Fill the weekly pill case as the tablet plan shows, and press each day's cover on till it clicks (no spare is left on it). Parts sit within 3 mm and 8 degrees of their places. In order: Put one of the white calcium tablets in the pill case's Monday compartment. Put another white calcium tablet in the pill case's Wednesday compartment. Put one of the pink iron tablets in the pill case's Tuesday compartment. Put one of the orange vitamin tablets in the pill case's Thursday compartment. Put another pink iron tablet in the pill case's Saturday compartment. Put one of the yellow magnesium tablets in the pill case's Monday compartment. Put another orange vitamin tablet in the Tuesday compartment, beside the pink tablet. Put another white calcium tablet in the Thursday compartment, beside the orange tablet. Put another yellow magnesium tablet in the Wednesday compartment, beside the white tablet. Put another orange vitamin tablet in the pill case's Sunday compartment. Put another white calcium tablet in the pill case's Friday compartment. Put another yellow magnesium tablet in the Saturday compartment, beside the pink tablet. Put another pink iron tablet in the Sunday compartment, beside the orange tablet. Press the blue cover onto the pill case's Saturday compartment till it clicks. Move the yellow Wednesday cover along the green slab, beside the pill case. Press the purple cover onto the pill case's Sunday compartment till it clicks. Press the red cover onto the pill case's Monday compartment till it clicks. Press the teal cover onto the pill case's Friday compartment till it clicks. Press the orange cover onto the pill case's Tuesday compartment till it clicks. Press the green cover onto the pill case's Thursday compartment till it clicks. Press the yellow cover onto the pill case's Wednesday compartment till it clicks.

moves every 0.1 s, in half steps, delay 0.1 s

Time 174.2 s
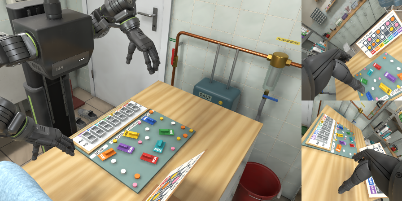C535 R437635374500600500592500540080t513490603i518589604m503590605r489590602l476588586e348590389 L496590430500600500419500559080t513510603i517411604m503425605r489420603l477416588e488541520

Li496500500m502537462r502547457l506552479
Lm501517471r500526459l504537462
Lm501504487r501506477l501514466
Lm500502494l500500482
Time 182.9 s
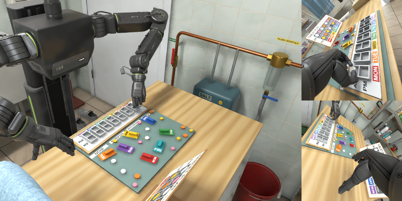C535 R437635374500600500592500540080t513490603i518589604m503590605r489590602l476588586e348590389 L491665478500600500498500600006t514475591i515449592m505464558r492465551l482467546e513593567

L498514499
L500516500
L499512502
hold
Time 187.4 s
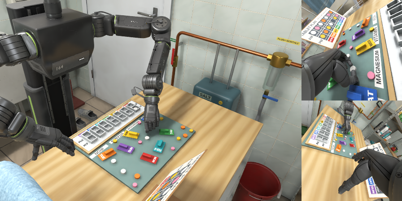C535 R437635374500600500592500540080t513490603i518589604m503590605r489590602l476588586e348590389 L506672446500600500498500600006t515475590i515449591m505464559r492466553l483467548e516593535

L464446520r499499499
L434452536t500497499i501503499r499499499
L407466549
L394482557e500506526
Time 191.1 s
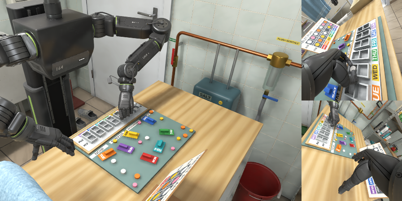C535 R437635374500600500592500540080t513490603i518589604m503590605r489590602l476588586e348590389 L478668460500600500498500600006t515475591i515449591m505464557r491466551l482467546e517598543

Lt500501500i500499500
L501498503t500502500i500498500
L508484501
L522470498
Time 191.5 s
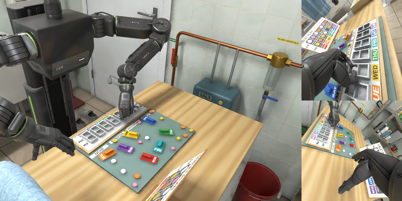C535 R437635374500600500592500540080t513490603i518589604m503590605r489590602l476588586e348590389 L479668460500600500497500600009t515477591i515448591m505464557r491466551l482467546e517597543

L551468490t500499500i500498500m500500502r500500502l500500501e499456508
L577478485m500500503
L589498481500502500500m500500504l500501502
L584514484r500500502l501501502
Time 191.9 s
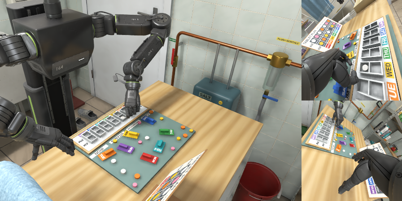C535 R437635374500600500592500540080t513490603i518589604m503590605r489590602l476588586e348590389 L489664458500600500498500600009t515476591i515446591m505464560r491466553l482467548e517591545

L560528489l500500501
L535534494m500500501l500500501
L515530500r500500501l500500501
L504526501
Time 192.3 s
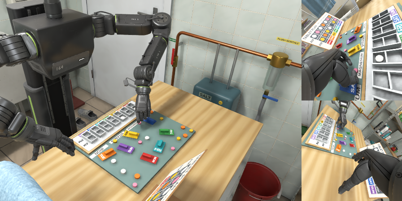C535 R437635374500600500592500540080t513490603i518589604m503590605r489590602l476588586e348590389 L497669456499600500498500600009t515476591i515446591m505464562r491466554l482468549e517592544

L499520502
L499518502
hold
hold
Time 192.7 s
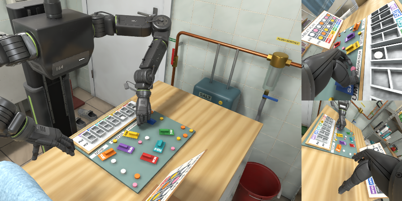C535 R437635374500600500592500540080t513490603i518589604m503590605r489590602l476588586e348590389 L497672456500600500498500600009t515476591i515446591m505464562r491466555l482468550e517595544

hold
L499500504
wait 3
L499500504500498500500t500495500i500504501
hold
Li500505500
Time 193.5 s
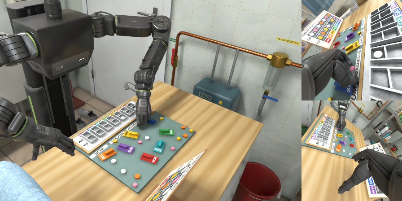C535 R437635374500600500592500540080t513490603i518589604m503590605r489590602l476588586e348590389 L497673456500600500498500600005t515474591i515448592m505464562r491466555l482468550e517595544

Lt500502500i500501500
Lt500500499i501503498m500500499
Lm500500498r500500498l501499498
L499498502t500498499i500503499m500500497
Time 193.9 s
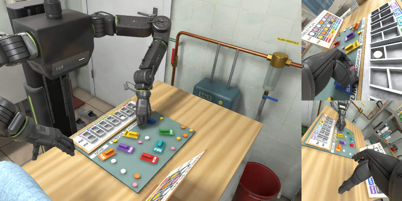C535 R437635374500600500592500540080t513490603i518589604m503590605r489590602l476588586e348590389 L497673456500600500497500600004t515473590i515450592m505464562r491466555l482468550e517595544

L499494502r500500498
L499478504m500500498r500500498l500500498
L495460507t500497499m500500498
L477448525i500503499
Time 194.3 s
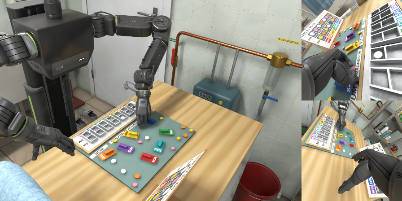C535 R437635374500600500592500540080t513490603i518589604m503590605r489590602l476588586e348590389 L497671456500600500497500600004t515473590i515450592m506464559r492466552l482467547e517594544

L458450546e497474540
L443466562e496490548
L439484566e496504548
L450502556500502500500e497514540
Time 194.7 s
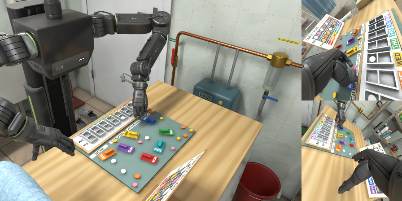C535 R437635374500600500592500540080t513490603i518589604m503590605r489590602l476588586e348590389 L491664463500600500497500600004t515473591i515451592m506464558r492466552l482467546e516591552

L463512539e498514521
L478518524
L489518511
L496518505
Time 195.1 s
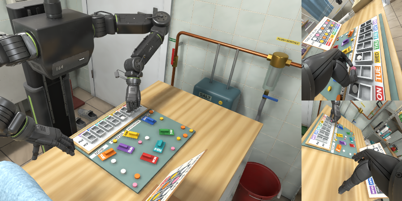C535 R437635374500600500592500540080t513490603i518589604m503590605r489590602l476588586e348590389 L485665469500600500498500600004t515473591i515451592m506464557r492466552l482467546e516594555

L499516504
L499510502
hold
L499502502
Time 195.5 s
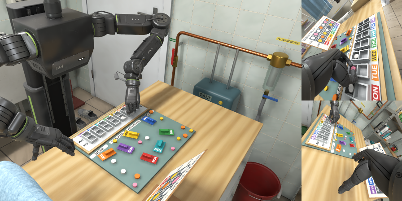C535 R437635374500600500592500540080t513490603i518589604m503590605r489590602l476588586e348590389 L485668469500600500498500600004t515473591i515451592m506464557r492466552l482467546e516595555

hold
hold
hold
hold
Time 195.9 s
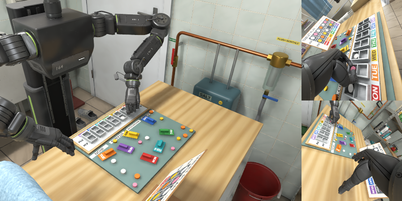C535 R437635374500600500592500540080t513490603i518589604m503590605r489590602l476588586e348590389 L485668469500600500498500600004t514474591i515451592m506464557r492466552l482467546e516595555

hold
hold
hold
L502500501
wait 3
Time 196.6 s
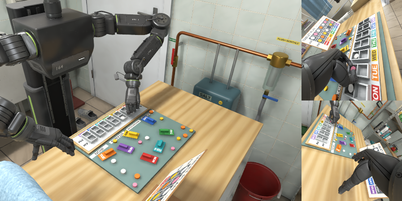C535 R437635374500600500592500540080t513490603i518589604m503590605r489590602l476588586e348590389 L485668469500600500498500600004t514474591i515451592m506464557r492466552l482467546e516595555

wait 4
L499500502500498500500t500498499i500501499
Lt500501500i500501500
Li500499500
L502498501t500502500i500498500
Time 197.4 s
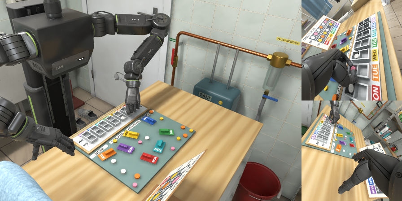C535 R437635374500600500592500540080t513490603i518589604m503590605r489590602l476588586e348590389 L485668469500600500497500600004t514474591i515451591m506464557r492466552l482467546e516595554

L516482498t500503500i500497500
L535468492t500504500i499496500
L569468482i499494500m500500502r500500502l500500501
L601476473t500501500m500500503
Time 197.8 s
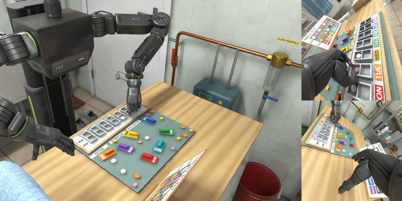C535 R437635374500600500592500540080t513490603i518589604m503590605r489590602l476588586e348590389 L488665468500600500497500600009t514477591i515447591m506464558r492466552l482467546e516592555

L625488466m500500504l500500503
L635492463r500500502l501501502e501484477
L638496462l500500501
L636496461l500500501
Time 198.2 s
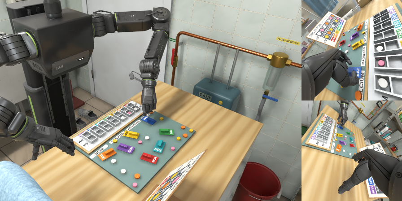C535 R437635374500600500592500540080t513490603i518589604m503590605r489590602l476588586e348590389 L508664462499600501497499600012t514478591i514443591m506464562r492466554l482467549e516588552

L636496461r500500501
L635500463m500500501
L630506465
L615518470498502499500
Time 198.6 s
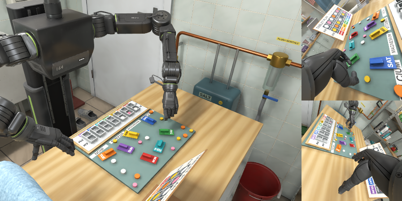C535 R437635374500600500592500540080t513490603i518589604m503590605r489590602l476588586e348590389 L530663456499600501497499600012t514478591i514443591m506464562r492466555l482467550e517593546

L583530479
L549540489
L520538497
R499498504 L506530502
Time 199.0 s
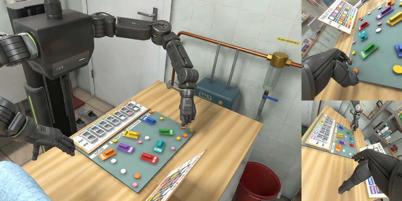C535 R437635374500600500592500540080t513490603i518589604m503590605r489590602l476588586e348590389 L544668452499600500498500600012t514478591i514443591m506464563r492466555l482467550e516601539

L499522502
L499518502e497504490
L499512502e499502491
hold
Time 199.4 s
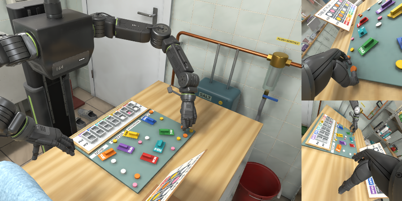C535 R437635374500600500592500540080t513490603i518589604m503590605r489590602l476588586e348590389 L544672452500600500498500600012t514478591i514443591m506464563r492466555l482467550e516602538

hold
hold
hold
hold
hold
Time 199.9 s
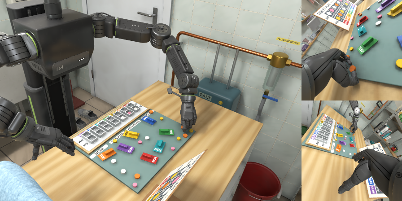C535 R437635374500600500592500540080t513490603i518589604m503590605r489590602l476588586e348590389 L544672452500600500498500600012t514478591i514443591m506464563r492466555l482467550e516603538

L499500502500498500500t500495500i500505500
hold
Li500505500
L499498502501498498500t500502500i500501500
Lt500500499i500502499m500500498r500500499l501500499
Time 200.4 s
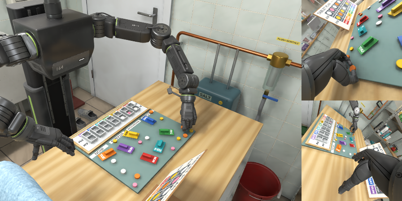C535 R437635374500600500592500540080t513490603i518589604m503590605r489590602l476588586e348590389 L544672452500600500497500600007t514475591i515447592m506464563r492466555l482467550e516602538

Lr500500497l501500498
Lt500498499i500503499m500500497
L497494501l500500498
L495474502m500500498r500499498
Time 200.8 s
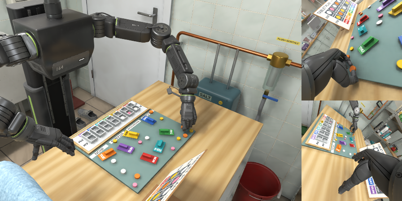C535 R437635374500600500592500540080t513490603i518589604m503590605r489590602l476588586e348590389 L544672452500600500497500600007t514475590i515448592m506464560r492466553l482467548e516602538

L484450502t501497499m500500498l500499499
L448444501l500499499
L408452500
L376470498e499438513
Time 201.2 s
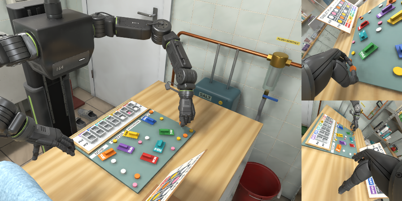C535 R437635374500600500592500540080t513490603i518589604m503590605r489590602l476588586e348590389 L538665451501600500497500600007t515475590i515448592m506464558r492465551l482466546e517595541

L361484499499502502500e497438503
L354494498e495444491
L352500500e497476490
L352500500e499500487
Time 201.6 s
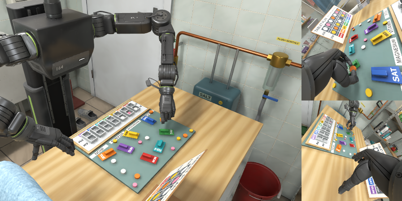C535 R437635374500600500592500540080t513490603i518589604m503590605r489590602l476588586e348590389 L515663451501600500497500600007t515475590i515448592m506464558r492465551l482466546e516586541

L353498498
L354498498
L354498498
L361498503
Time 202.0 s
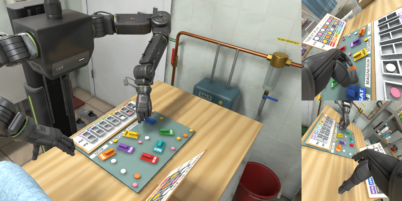C535 R437635374500600500592500540080t513490603i518589604m503590605r489590602l476588586e348590389 L492663450501600501497499600007t515475590i515448592m506464558r492465551l482466546e516590538

L370500507
L399508510
L429516511
L460520510
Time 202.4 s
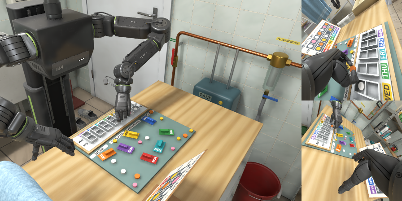C535 R437635374500600500592500540080t513490603i518589604m503590605r489590602l476588586e348590389 L474664451501600500497500600007t515475590i515448592m506464558r492465551l482466546e516596532

L483518506
L494516504
L499514504500502500500e500502496
L499512504
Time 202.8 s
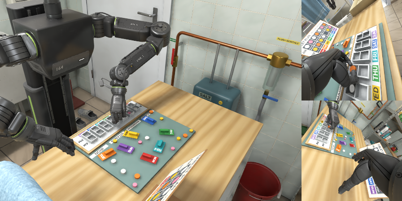C535 R437635374500600500592500540080t513490603i518589604m503590605r489590602l476588586e348590389 L471667452500600500498500600007t515475590i515448592m506464558r492465551l482466546e516598531

hold
L499502502
hold
hold
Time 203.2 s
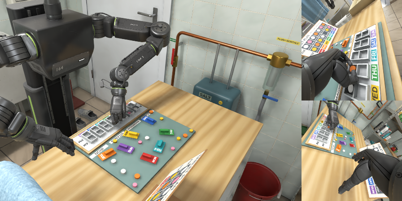C535 R437635374500600500592500540080t513490603i518589604m503590605r489590602l476588586e348591389 L471668452500600500498500600007t515475590i515448591m506464558r492465551l482466546e516598531

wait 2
L499500502500498500500t499499500
Lt500499500i500500501
Lt500501500i500499500
L501498503t500502500i499498500
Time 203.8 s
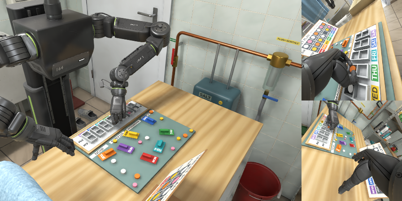C535 R437635374500600500592500540080t513490603i518589604m503590605r489590602l476588586e348591389 L471668451500600500497500600007t515476591i515449591m506464558r492465551l482466546e515598530

L512484496i500498500
L529470486t500501500
L559466470t500499500i500498500m500500502r500500501l500500501
L586476456m500500503r500501502l500501502
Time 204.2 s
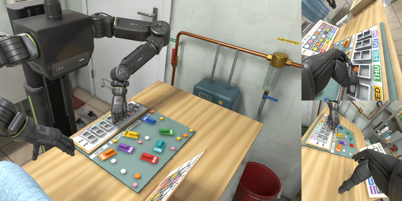C535 R437635374500600500592500540080t513490603i518589604m503590605r489590602l476588586e348591389 L474666450500600500497500600010t515477591i515447591m506464558r492465551l482466546e516595531

L606486445m500500503r500501503e496464488
L616492440m500500503l501501502e495468481
L617496439r500500502e493476474
L619496439l500500501e491486464
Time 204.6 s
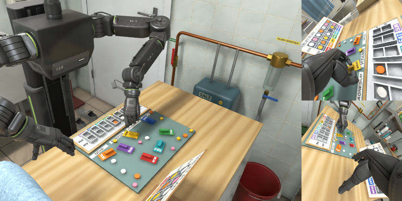C535 R437635374500600500592500540080t513490603i518589604m503590605r489590602l476588586e348590389 L491664441500600501498499600009t515476591i515445591m506464562r492466554l482467549e515590528

L619496439l500500501
L619496439
L617498439
L616500440
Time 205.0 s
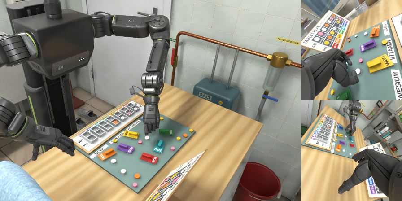C535 R437635374500600500592500540080t513490603i518589604m503590605r489590602l476588586e348590389 L510663431500600501497499600009t515476591i515445591m506464562r492466555l482468550e513592522

L610508444
L596520452
L567534466498502499500
L537540482
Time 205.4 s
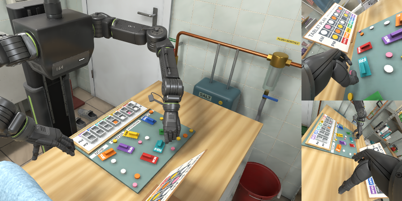C535 R437635374500600500592500540080t513490603i518589604m503590605r489590602l476588586e348590389 L527665421500600500498499600009t515476591i515445591m506464562r492466555l482468550e510602513

L515538495
L504530501
L501522503
L499518504
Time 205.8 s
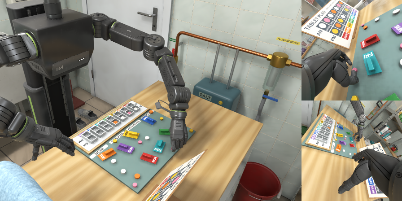C535 R437635374500600500592500540080t513490603i518589604m503590605r489590602l476588586e348590389 L531670419500600500498500600009t515476591i515445591m506464562r492466555l482468550e508607510

hold
hold
hold
L499500504
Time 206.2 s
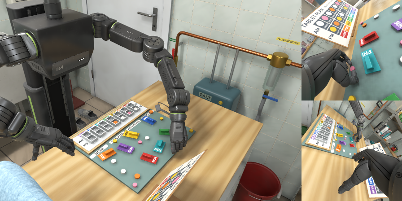C535 R437635374500600500592500540080t513490603i518589604m503590605r489590602l476588586e348590389 L531672419500600500498500600009t515476591i515445591m506464562r492466555l482468550e508608510

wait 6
L497496503
hold
hold
hold
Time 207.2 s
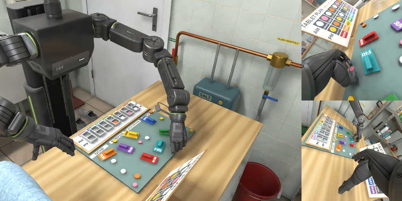C535 R437635374500600500592500540080t513490603i518589604m503590605r489590602l476588586e348590389 L531672419500600500498500600009t515476591i515445591m506464562r492466555l482468550e508608510

L499498502t500497500i500502501
Lt500495500i500505501
Li500505500
L499498502i501504500
Lt500501500i500501500
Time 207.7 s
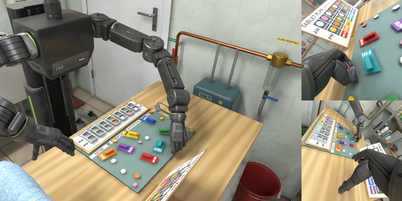C535 R437635374500600500592500540080t513490603i518589604m503590605r489590602l476588586e348590389 L531672419500600500498500600003t515472591i515449592m506464562r492466555l482468550e508608510

Lt500501498i501503498m500500499
Lm500500498r500500498l500499498
Lt500498499i500504499m500500497
Lr500500498
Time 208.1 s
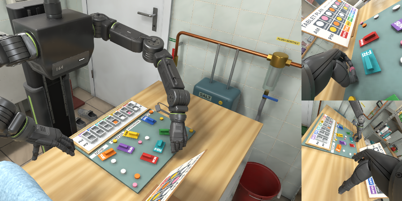C535 R437635374500600500592500540080t513490603i518589604m503590605r489590602l476588586e348590389 L531672419500600500498500600004t514474590i515451591m506464560r492466554l482467548e507608510

L499494504m500500498r500500498l500500498
L494472504e504476500
L484448507m500499498r500499498
L448442512
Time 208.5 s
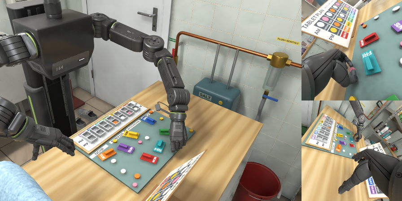C535 R437635374500600500592500540080t513490603i518589604m503590605r489590602l476588586e348590389 L530669419500600500498500600004t514474591i515451592m506464558r492466552l482467547e508605511

L410452520
L377472529
L362486534e507426520
L353496535
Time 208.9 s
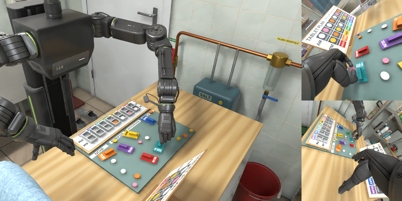C535 R437635374500600500592500540080t513490603i518589604m503590605r489590602l476588586e348590389 L514663422501600500498500600004t514474591i515451592m506463557r492465551l482467546e511593516

L353498535
L351500534
L354500533
L352500532
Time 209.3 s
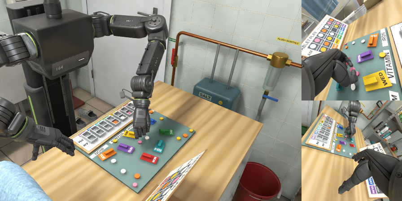C535 R437635374500600500592500540080t513490603i518589604m503590605r489590602l476588586e348590389 L490663427501600500498500600004t514474591i515451592m506463557r492465551l482467546e510587515

L355498531e491512475
L359498530e487516467
L372500529e483514461
L398506524e485522466
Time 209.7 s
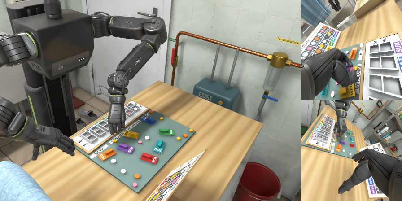C535 R437635374500600500592500540080t513490603i518589604m503590605r489590602l476588586e348590389 L467663432501600500498500600004t514474591i515451592m506463557r492465551l482467546e509589511

L428516519e489526474
L459518512
L482518508
L491518505
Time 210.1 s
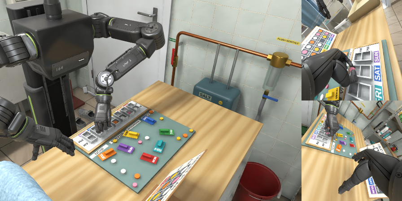C535 R437635374500600500592500540080t513490603i518589604m503590605r489590602l476588586e348591389 L458666434500600500498500600004t514474591i515451592m506463557r492465551l482467546e507593507

L499516504
hold
hold
L499502502
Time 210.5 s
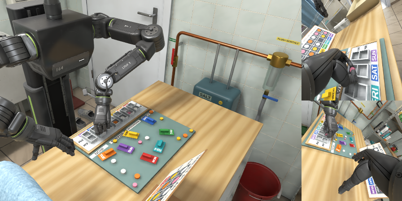C535 R437635374500600500592500540080t513490603i518589604m503590605r489590602l476588586e348591389 L458668434500600500498500600004t514474591i515451592m506463557r492465551l482467546e507594507

hold
hold
hold
hold
